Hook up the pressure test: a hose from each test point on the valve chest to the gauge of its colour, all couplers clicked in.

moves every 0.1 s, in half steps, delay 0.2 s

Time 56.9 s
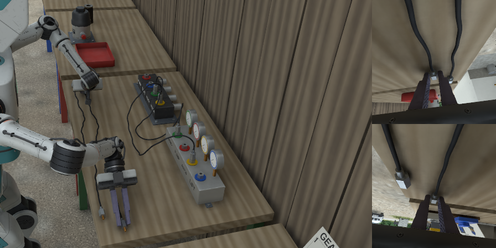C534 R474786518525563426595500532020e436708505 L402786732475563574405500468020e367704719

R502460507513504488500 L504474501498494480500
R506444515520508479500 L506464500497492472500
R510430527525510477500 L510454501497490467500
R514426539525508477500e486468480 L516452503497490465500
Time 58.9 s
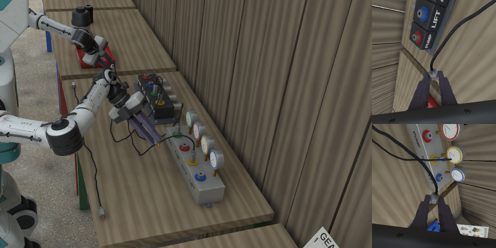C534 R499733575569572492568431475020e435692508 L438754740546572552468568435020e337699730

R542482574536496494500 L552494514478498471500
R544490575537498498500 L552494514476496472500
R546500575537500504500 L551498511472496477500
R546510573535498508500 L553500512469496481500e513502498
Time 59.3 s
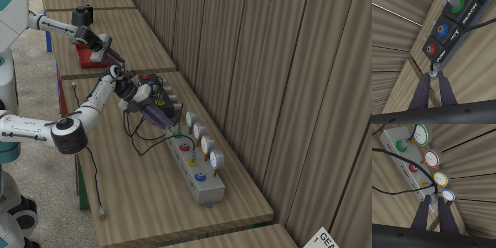C534 R507729590572568509566436461020e438695513 L448752743558569543482563425020e336701730

R545528564533500514500 L552504514467494484500e525498496
R543546553530502517500 L550504513469494487500
R537562540529504521500 L550506513467492493500
R526572528526506524500e505532517 L549508513465490496500
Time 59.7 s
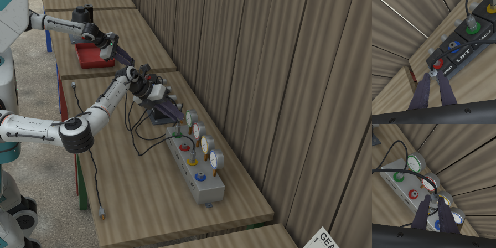C534 R517733605567570526570454446020e441700521 L460753746566569529493545411020e341702729

R516572514525508526500 L543510511466488499500e551506486
R510564508523508525500 L535512510468486501500e552502484
R504552501521510526500 L526510509469484504500
R500542500517512525500 L521512507471484505500
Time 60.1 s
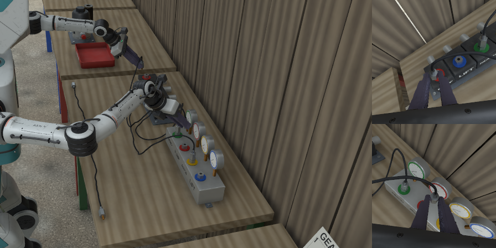C534 R522749611554575539573481434020e442707524 L471755749566574515502517402020e353703726

R499526502512510519500 L515506505478486503500
R499516502508506513500 L508504503486490504500
hold
hold
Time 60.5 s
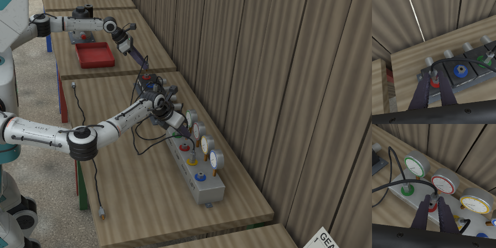C534 R522756611545578543570499428020e443710526 L474757750562578508512500401020e360704723

R498498499500500500500
hold
R501500498
hold
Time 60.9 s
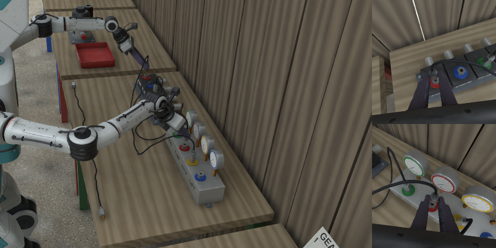C534 R522756611545578543569500428020e443710526 L474757750562578508512500401020e361704723

R500500500
L500498500
hold
L500498500
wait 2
R497512501502500501500 L499510497499500497500
R497524501502502501500 L497518497
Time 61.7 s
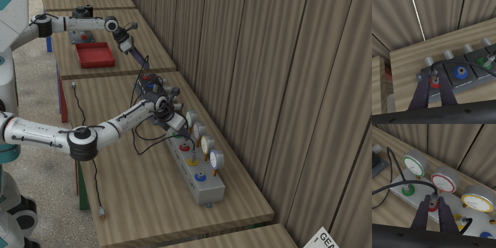C534 R522756611545578543570500428020e443710526 L474757750562578508512500401020e361704723

R497526501 L496520499
R500518500 L498516499
R501514498 L500514500
R500514500 L500512500
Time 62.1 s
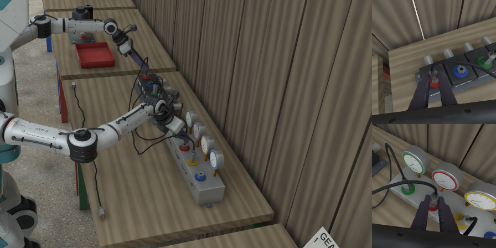C534 R522761611545578543569501428020e442713525 L474760750563578508512500401020e359706723

R500516500499500502500 L498514499499498502500
R498520499 L498518499
L498518499
R500520500497500503500
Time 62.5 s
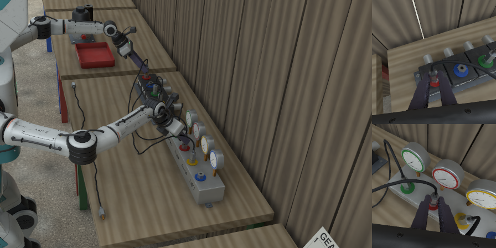C534 R522762611545578544569501428020e442714525 L474761749563577508513500401020e359707723

hold
hold
R498524499 L497524501
R498532499 L496532501499498508500
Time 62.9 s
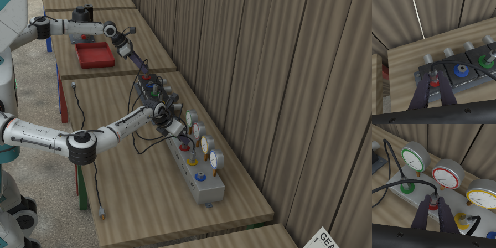C534 R522762611545578544569501428020e442714525 L474762749564577508513500401020e359707724

R496540499496514505500 L496540499499486510500
R496544499494528506500 L494546498499472510500
R496544499493534508500 L494542498497466509500e515486493
R496548499494536511500 L494546498494464511500
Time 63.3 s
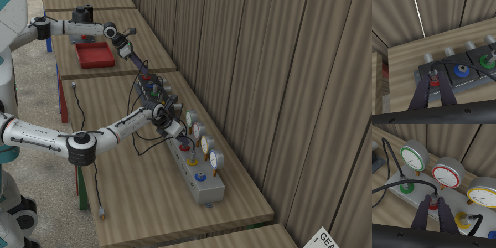C534 R522763611549577541563500423020e442714526 L474763749562577513521500402020e360706723

R496548499496538511500 L494546498494464513500
R494548498496538511500 L494546498494462511500
R496548501496538511500 L494546498494462511500
R496548501495538513500 L495546496494462511500
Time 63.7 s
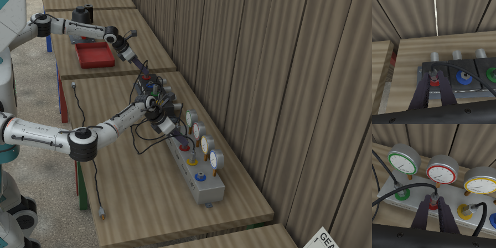C534 R522763611559577526540501408020e443713531 L474763749557577529546499411020e363702721

R496548501497538514500 L495546496492462510500
R496546501498538512500 L495546496492462510500
R496546501498536512500 L495546496492462510500
R496546501498532512500 L495546496490468509500
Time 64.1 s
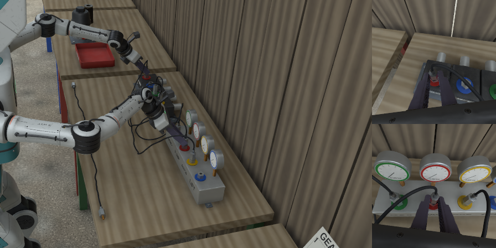C534 R522764611563577509513501401020e444713541 L474763749547577544569499428020e370701717

R494544500498506512500 L495546496490494509500e514506490
R494544498499478510500e504508472 L495546496493522508500
R494544498499466510500e502506452 L494546498495534509500
R494544498496464511500e500510458 L494544498494538511500
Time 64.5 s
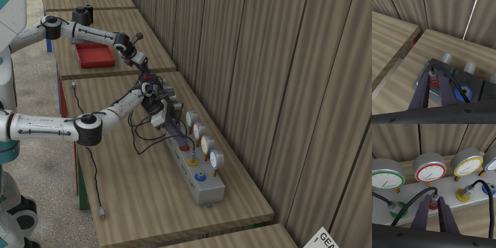C534 R522764611564577502501501400020e444713543 L474764749541577548577498437020e372700715

R496544499496462511500 L494544498494538511500
R496544499496460511500 L494544498494538511500
R497544497494462511500 L494542498496536511500
R497544497494462511500 L494542498499536510500
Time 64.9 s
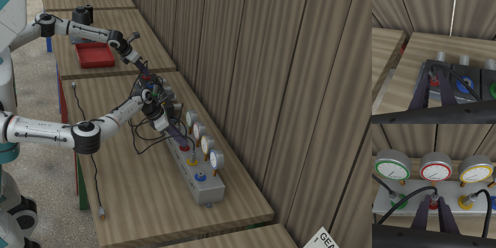C534 R522764611561577519528501404020e443713533 L474764749553577535557498418020e364702721

R497544497495462509500 L494542500499538510500
R497544497495462509500 L494542500496540511500
R497544497493462508500 L494542500497538509500
R497542497493462508500 L494540500499538510500
